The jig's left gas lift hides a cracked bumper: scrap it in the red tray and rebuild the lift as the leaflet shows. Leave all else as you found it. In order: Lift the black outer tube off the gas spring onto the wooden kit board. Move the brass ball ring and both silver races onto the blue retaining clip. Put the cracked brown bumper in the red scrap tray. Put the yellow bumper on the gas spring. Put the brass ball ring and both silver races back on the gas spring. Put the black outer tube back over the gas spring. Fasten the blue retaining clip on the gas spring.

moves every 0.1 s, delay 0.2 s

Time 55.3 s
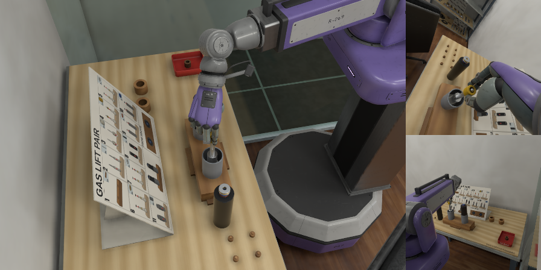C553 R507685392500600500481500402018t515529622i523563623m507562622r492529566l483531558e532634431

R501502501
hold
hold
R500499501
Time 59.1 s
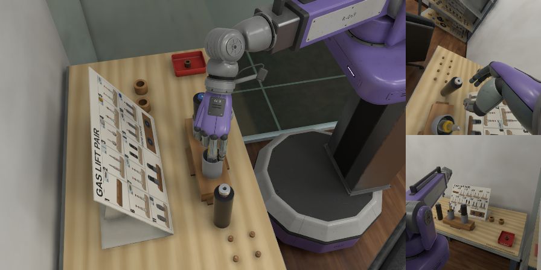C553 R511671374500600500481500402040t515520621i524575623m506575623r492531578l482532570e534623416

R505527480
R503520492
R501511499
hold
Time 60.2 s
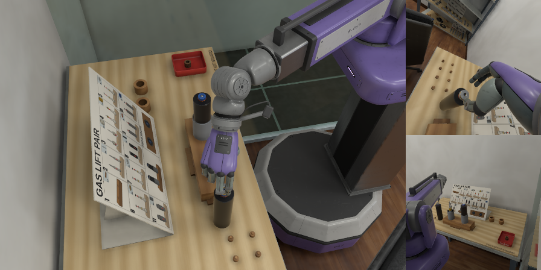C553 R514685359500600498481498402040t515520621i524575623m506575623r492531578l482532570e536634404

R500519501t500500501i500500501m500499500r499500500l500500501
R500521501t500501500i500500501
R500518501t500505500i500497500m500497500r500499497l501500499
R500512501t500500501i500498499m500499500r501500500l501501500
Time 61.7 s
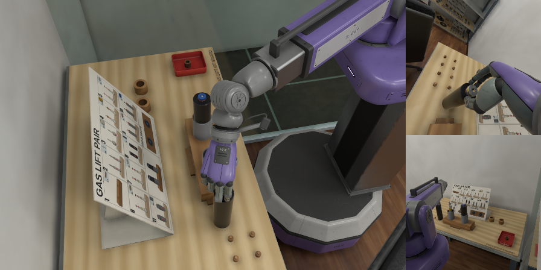C553 R514695359500600498481498402030t515525622i524570623m506570623r492532579l482532571e535643404

Rt500504500m500497500
Rt500502499i499500500m500499500r500499499l501500500
Rt500504499m500499499r500499496l501499497
Rt500505499i500498500m500497499l501499496
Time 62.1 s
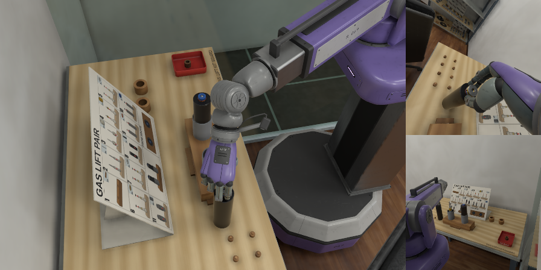C553 R514695359500600498481498402023t515528622i524565623m506566623r492532579l482532571e535643404

Ri500497500r500499496l501499496
Rr500499496l501500497
R500498501r500499496l501500497
R500495501r500499496
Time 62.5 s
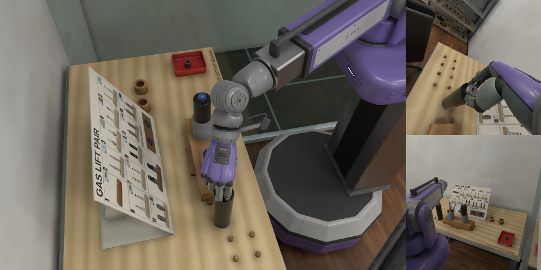C553 R514695359500600498481498402022t515529622i524566623m506566623r492531575l482531566e535643404

R500492501r500499496
R501490501
R501492501
R500495501
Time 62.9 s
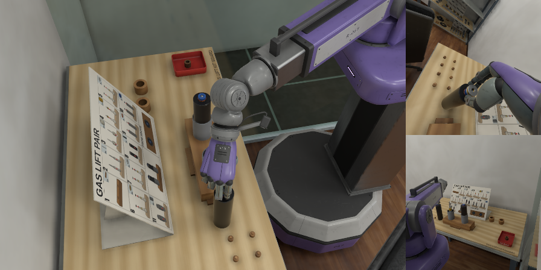C553 R514693359500600498482498402022t515529622i523565623m506566623r492529571l483531563e535641404

R500497501
hold
hold
hold
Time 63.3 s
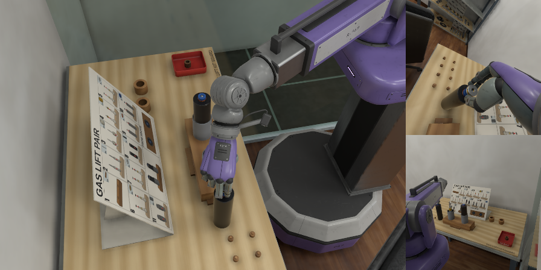C553 R514691359500600498481498402022t515529622i523565623m506566623r492529571l483531563e535640404

R499493507
R498486515
R495476528
R493469538
R492466547
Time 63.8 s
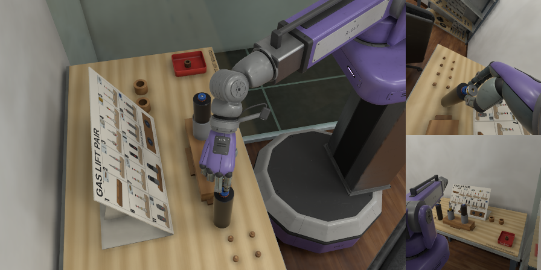C553 R513688363500600498481498402022t515529622i523565623m506566623r492529571l483531563e535638406

R492471550500500500500
R491485551
R491500548
R494512534
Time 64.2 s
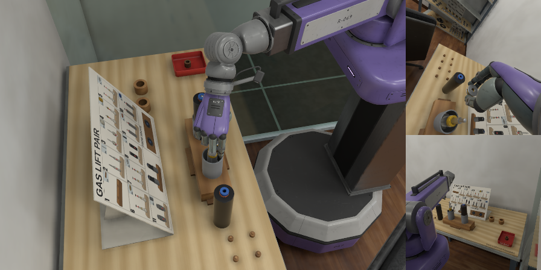C553 R510677378499600497481497402022t515529622i523565623m506566623r492529571l483531563e534628421

R497515518
R499510506
hold
hold
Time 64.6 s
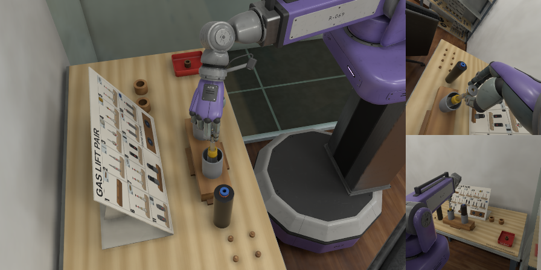C553 R508680392500600497481497402022t515529622i523565623m506566623r492529571l483531563e532631432

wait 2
R500502502
R500505503
R500507502
R500508501
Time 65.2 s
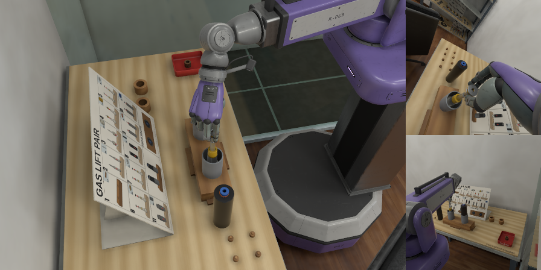C553 R508681392500600497481497402022t515529622i523565623m506566623r492529571l483531563e532631432

R500509501
R501510501
R501511501
R500510501
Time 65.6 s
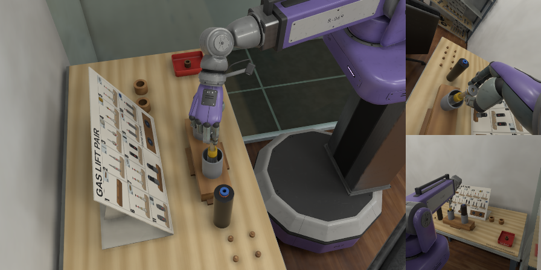C553 R507685393500600497481497402022t515529622i523565623m506566623r492529571l483531563e532634432

hold
hold
hold
R501500501t500502500i500499500m500499500r500500499
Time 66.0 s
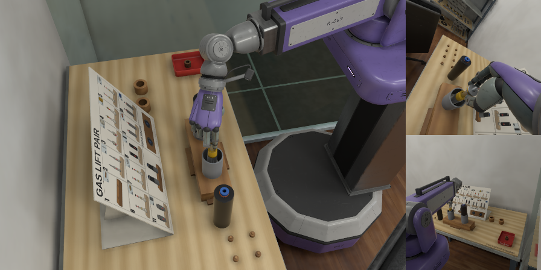C553 R507689393500600497481497402022t515529622i523565623m506566623r492529571l483531563e532637432

Rt500499500i500499500m500499500r500500501
Ri500501500m500501500r500500499
Rt500499500r500500499
Rt500499500i500502500m500502500r500500499
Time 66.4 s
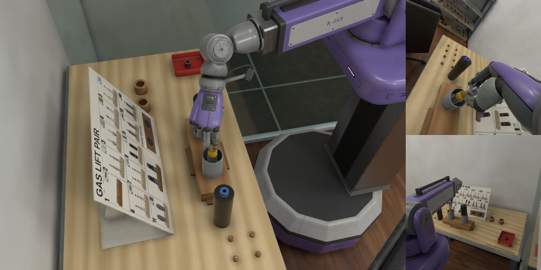C553 R508689393500600497481497402023t515528622i524566623m506566623r492529571l483531563e532637432

Ri500502500m500502500
Rt500495500i500505500m500505500r499500500
R500498501t500492500i500509500m500508500r500501503l500500502
R500495501t500490500i500511500m500510500l499501504
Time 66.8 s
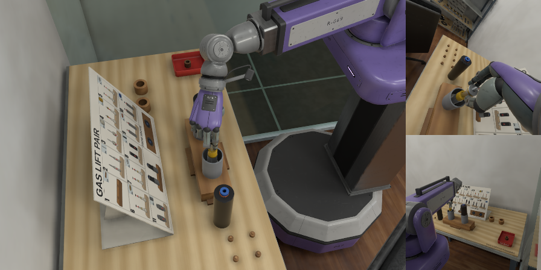C553 R507689393500600497481497402026t515527622i524567623m506568623r492529571l483531563e532638432

R500489501t500489500i500511500m500511500r500501503
R501480501t500489500i500511500m500512500r499501503l500501504
R501473499t500491500i500509500r499501503
R503469491
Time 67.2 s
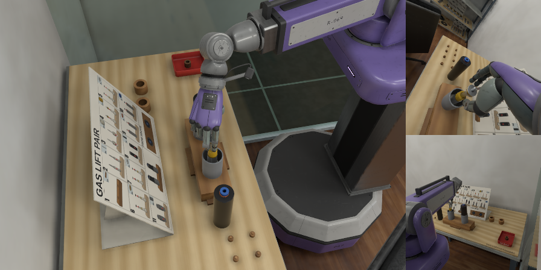C553 R507687393500600497481497402046t515517622i524578623m506578623r492530574l482532566e532636432

R504469479r500500502l500501502
R507479464501500500500
R509492454
R510506450501500500500
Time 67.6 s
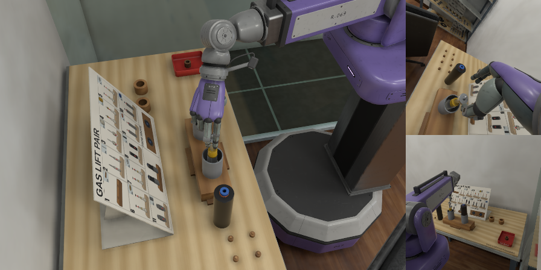C553 R508677390499600498481497402063t515509622i524587623m506587623r491531577l482532569e533627429

R510517453
R509527459
R508532467500500500500
R505528480
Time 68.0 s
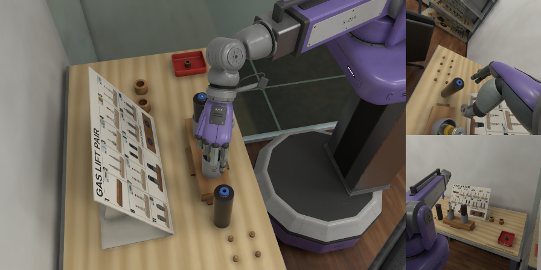C553 R512677370500600500481500402064t515508622i524587623m506587623r491531578l482533570e534627412

R502521491
R501511499
hold
hold
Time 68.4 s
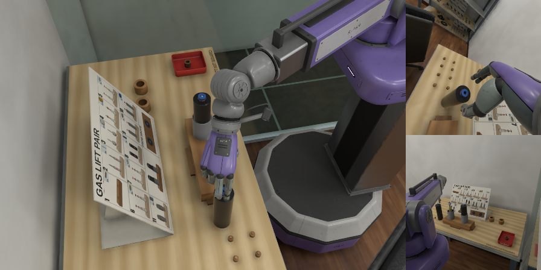C553 R514688360500600500481500402064t515508622i524587623m506587623r491531578l482533570e535636404

hold
hold
R500504499
R500510498
R500518497
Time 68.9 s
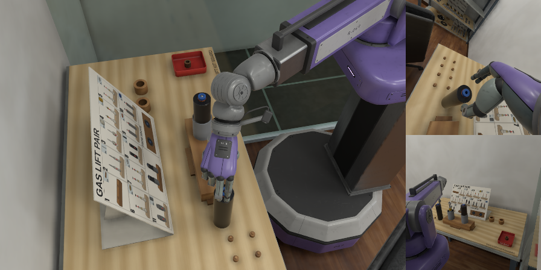C553 R514689360500600500481500402064t515508622i524587623m506587623r491531578l482533570e536637404

R500523499
R500524500
R500522501
R500516501
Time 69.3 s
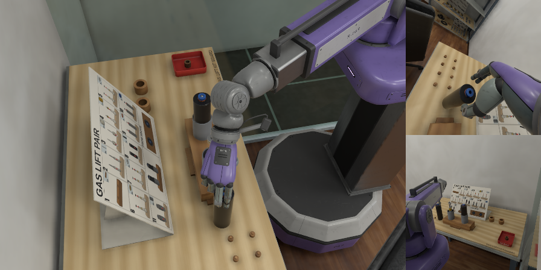C553 R514695359500600500481500402064t515508622i524587623m506587623r491531578l482533570e535643403

R501510501
R501504501
R501501501
hold
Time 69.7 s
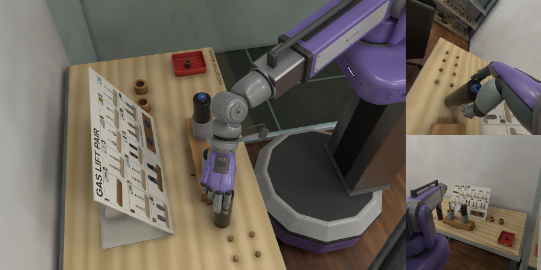C553 R514703359500600500481500402064t515508622i524587623m506587623r491531578l482533570e535649402

hold
Rt500505500m500496500l501500501
Rt500508500i500496500m500493500
Rt500511500i500493500m500490500
Rt500509500i500491500m500489500
Rt500503500i500491500m500489500
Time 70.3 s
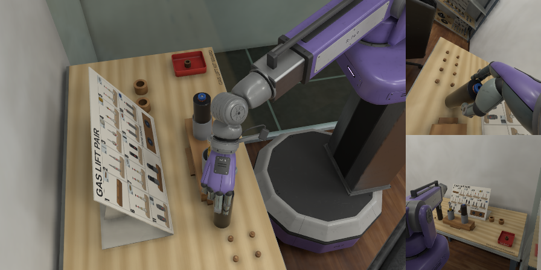C553 R514703359500600500481500402058t515512622i524587623m506584623r491531579l482533570e535649402

Rt500493500i500491500m500500499
Rt500493499i500491500m500501499
Rt500499499i500496500m500497499
Rt501514498i499492499m500490499r500500497l500500499
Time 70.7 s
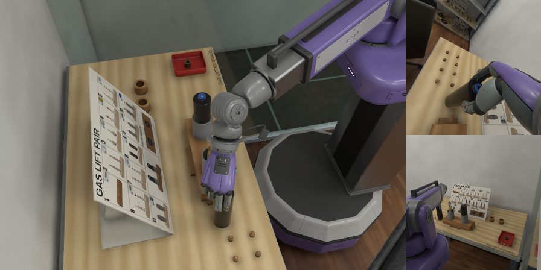C553 R514703359500600500481500402046t515515623i524576623m506576624r491531579l482532570e535649402

Rt502528494i499487497m500484496r500499496l501499496
R500498501t503534490i498482495m499483494
R500496501m499483494r500499496l502499496
R500491501t503534490i497481496m499481494r500499496l502499496
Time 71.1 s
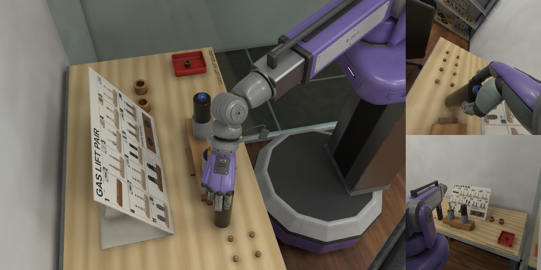C553 R514703359500600500481500402043t515514622i524572623m506573623r491531577l482532569e535649402

R501484501r500499496
R501473501r500499496l501499496
R500457502t503534489r500499496l501499496
R499447505
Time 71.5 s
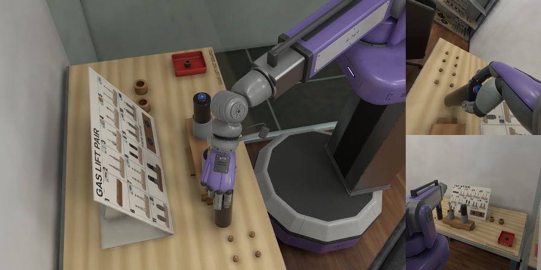C553 R514701359500600500481500402041t515515622i524571623m505573623r492530573l484531563e535647403

R498443510r500499496l500500498
R497443516
R496443521r500499496l500501499
R496445524
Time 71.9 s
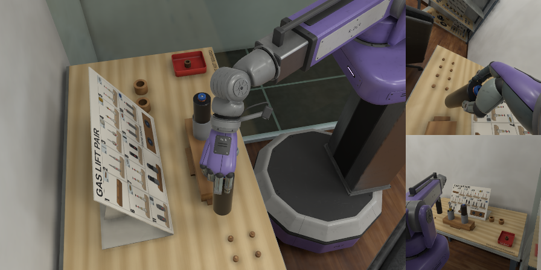C553 R514682360500600500481500402041t515515622i524570623m505573623r492529569l484530559e535632404

R496446526
R495447529t502534489r500500497l500501499
R494449533
R493457537
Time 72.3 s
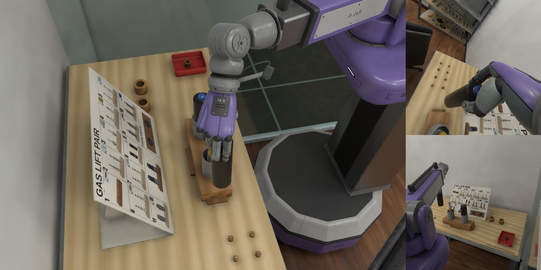C553 R512661369499600500481500402041t515515622i524570623m505573623r492528567l484531558e534614411

R492469542
R492486540
R493502535
R496517524
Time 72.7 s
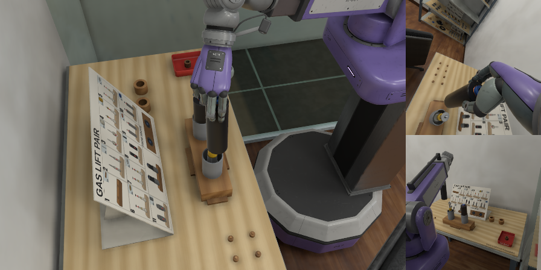C553 R510645380499600499481499402041t515515622i524570623m505573623r492528565l483531556e532601423

R498527512
R500534504
R501540501
R501538501
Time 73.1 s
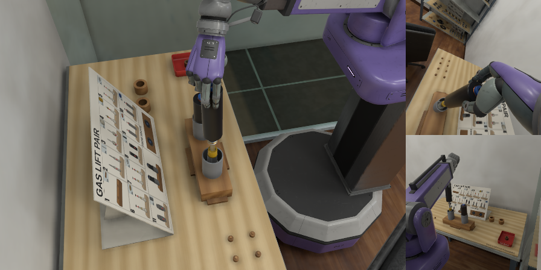C553 R507650392500600500481499402041t514515622i524570623m505573623r492528565l483531556e531606431

R500531501
R501523501
R501516502m501481493r500501498
R501509502
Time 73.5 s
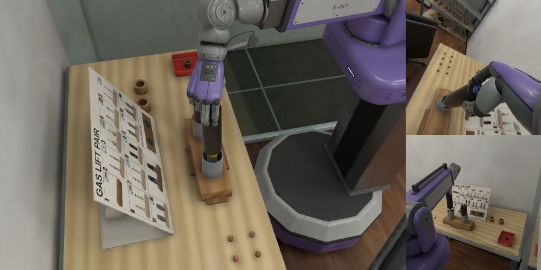C553 R507664392500600500481500402041t514515622i524570623m505573623r492528565l483531556e531618431

hold
hold
hold
R501498501
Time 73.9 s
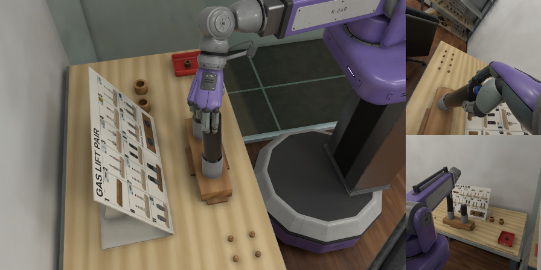C553 R507671393500600500481500402041t514515622i524570623m506573623r492528564l483531556e531623431

hold
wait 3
R501498500
R501499500
R501501501
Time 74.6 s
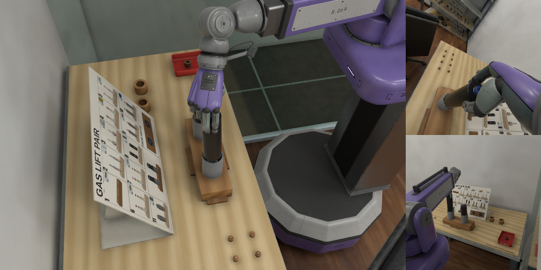C553 R507671392500600500481500402041t514515622i524570623m506573623r492529564l483531556e532623431

R501502501
R501502501
R500501501
hold
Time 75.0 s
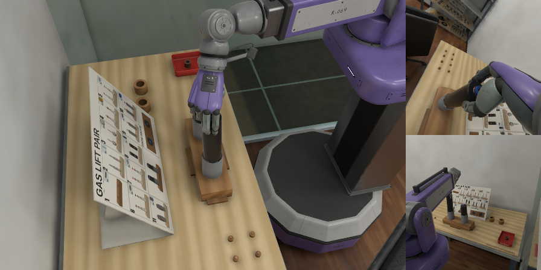C553 R507672392500600500481500402041t514515622i524570623m506573623r492529564l483531556e532623431

hold
hold
R502504501
R502511500501500501500
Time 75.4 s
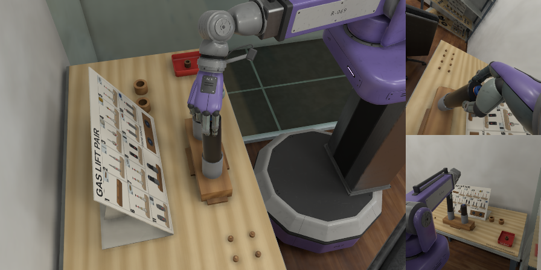C553 R507673392500600500481500402041t514515622i524570623m506573623r492529564l483531556e532624431

R503520499
R502524498501500502500
R502525499501500502500
R502521500
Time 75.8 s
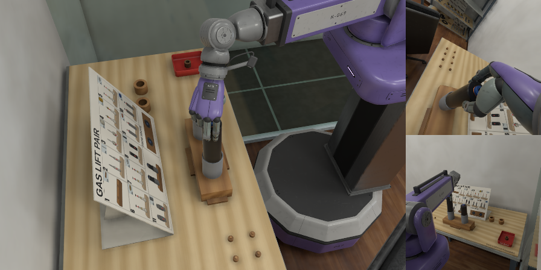C553 R508679392499600501481501402041t514515622i524570623m506573623r492529564l483531556e532628430

R502515501
R501510501
R501507501t504534489i498483496m499480492
R500506501
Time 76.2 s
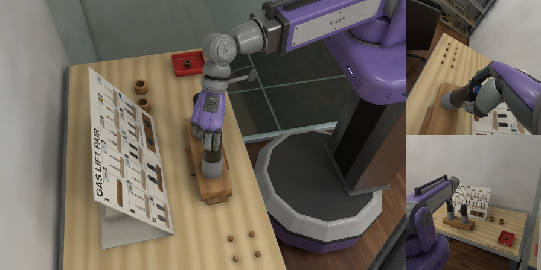C553 R508687391497600502481501402041t514515622i524570623m506573623r492529564l483531556e533635429

R500505501
R500504501
hold
hold
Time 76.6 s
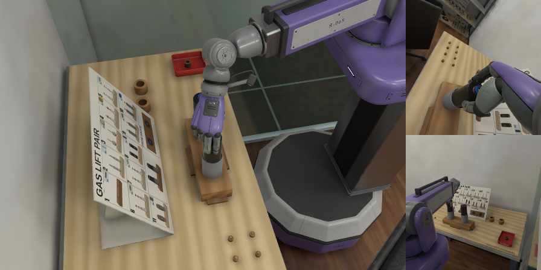C553 R508691391497600502481501402041t515515622i525570623m506573623r492529564l483531556e533638429

hold
R500498501
hold
hold
hold
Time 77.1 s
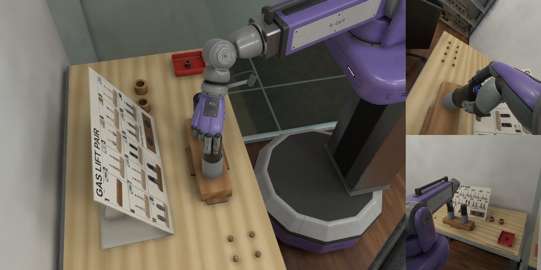C553 R508691391497600502481501402041t515515622i525570623m506572623r492529564l483531556e533638429

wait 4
R501500501t501525493i498488497m500486495
R501501501t500507499i499496500m500496499r500500499
Rt500499500i500501500m500501500r500500499
Rr499500500
Rt500499500i500501500m500501500r499500500
Rt500499500r500500499
Rt500497500i500503500m500503500r501500500l500500501
